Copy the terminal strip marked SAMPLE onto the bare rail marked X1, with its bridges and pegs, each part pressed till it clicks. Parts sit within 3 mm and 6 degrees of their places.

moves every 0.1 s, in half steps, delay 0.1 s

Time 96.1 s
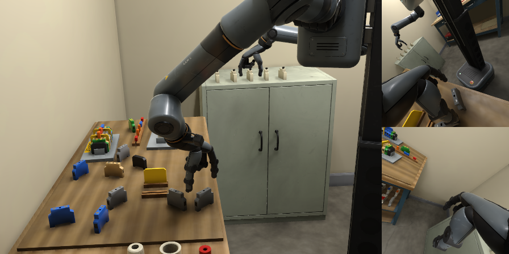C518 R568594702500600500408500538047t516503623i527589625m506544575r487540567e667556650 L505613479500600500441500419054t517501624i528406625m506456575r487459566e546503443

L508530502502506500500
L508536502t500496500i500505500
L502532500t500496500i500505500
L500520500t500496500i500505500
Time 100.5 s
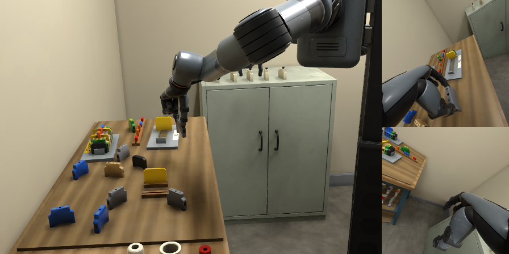C518 R568593702500600500408500538047t516503623i527589625m506544575r487540567e667556650 L488596552501600500557500418025t517484623i526430625m506455564r486458556e536528450

L479498576500462502500e469592562
L481498576500462502500e469582570
L479498576500462500500e467570580
L481500576500462500500
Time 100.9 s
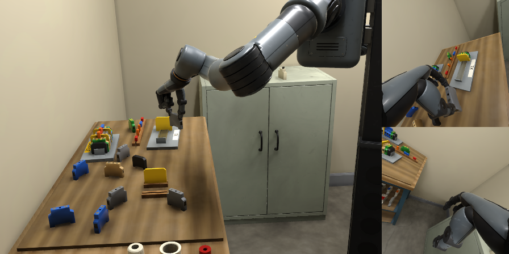C518 R568594702500600500408500538047t516503623i527589625m506544575r487540567e667556650 L483595568500600500578500438025t517484623i526430625m506455564r486458556e529545465

L481498576498462500500
L481500576498462500500
L481500576500462502500
L481500576500462502500
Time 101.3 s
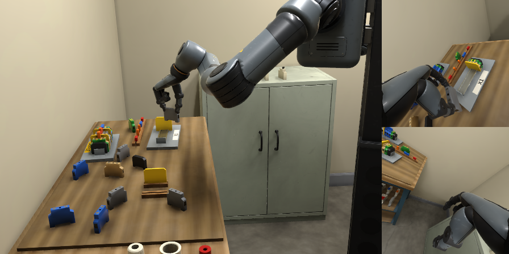C518 R568594702500600500408500538047t516503623i527589625m506544575r487540567e667556650 L479595584500600500593500462025t517484623i526430625m506455564r486458556e523555486

L481500576500462500500
L483502576500462500500e487506608
L481504576500462502500e491498608
L481504576500462502500e497492610
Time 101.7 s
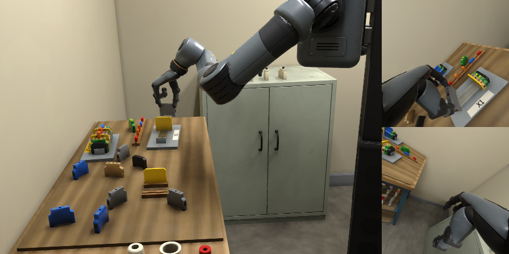C518 R568594702500600500408500538047t516503623i527589625m506544575r487540567e667556650 L474596603500600500600500494025t517484623i526430625m506455564r486458556e521557509

L483506572500464500500
L485508566500466500500
L490518544500476502500
L494526522500488502500
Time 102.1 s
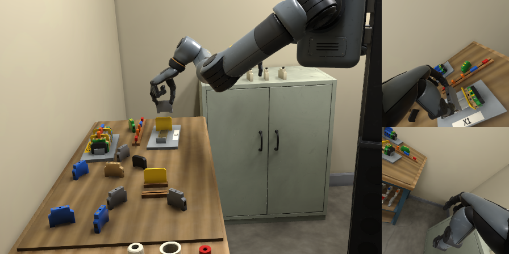C518 R568594702500600500408500539047t516503623i527589625m506544575r487540567e667556650 L472598614500600499599500514025t517484623i526430625m506455564r486458556e523555530

L496520504
L498508498502500500500
hold
hold
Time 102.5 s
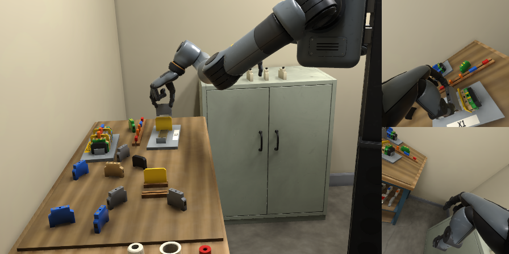C518 R568594702500600500408500538047t516503623i527589625m506544575r487540567e667556650 L472601615500600500599500516025t517484623i526430625m506455564r486458556e524555531

hold
L498518500500500502500
L494538500
L494550500
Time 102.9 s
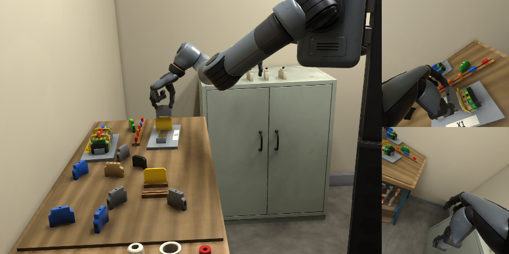C518 R568594702500600500408500538047t516503623i527589625m506544575r487540567e667556650 L471605615499600500599501516025t517484623i526430625m506455564r486458556e524556532

L498550502
L500544504
L502534504
L502526504
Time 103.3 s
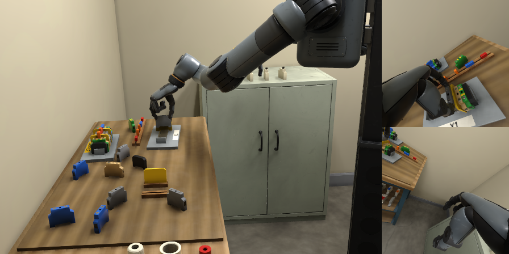C518 R568594702500600500408500538047t516503623i527589625m506544575r487540567e667556650 L470614616499600500599501516025t517484623i526430625m506455564r486458556e527557534

L500522502
L500522502
L502524504
L504528504500500500500e504500506
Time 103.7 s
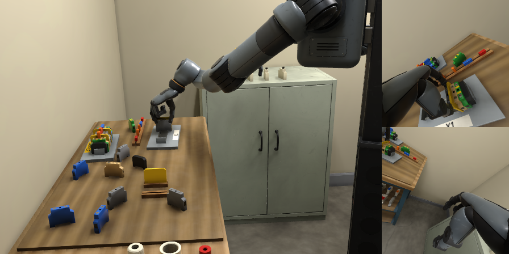C518 R568593701500600500408500538047t516503623i527589625m506544575r487540567e667556650 L470617616498600500599502516024t516483623i526430625m506455564r486458556e528558535

L504536504t502480496
L504536502
R494504506 L504532504
R494504506 L502518502
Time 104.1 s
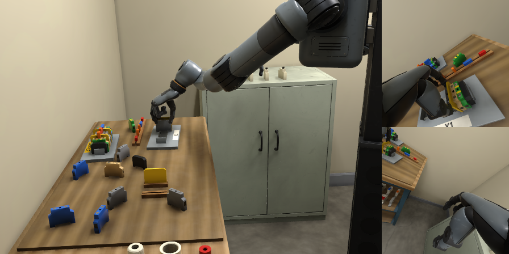C518 R568593701500600501408499538047t516503623i527589625m506544575r487540567e667556650 L470617616496600501599504516024t515483623i526429625m506455564r486458556e528558535

L500504500
L500502500
L500502500
hold
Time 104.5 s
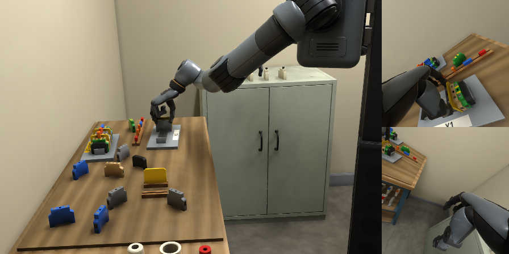C518 R568594702500600500408500539047t516503623i527589625m506544575r487540567e667556650 L470617616498600500599502516024t515483623i526429625m506455564r486458556e528558535

hold
R498500500 Lt503485498i499516496
L500494500t501495500i500505499
L500472496t500501500i500499500
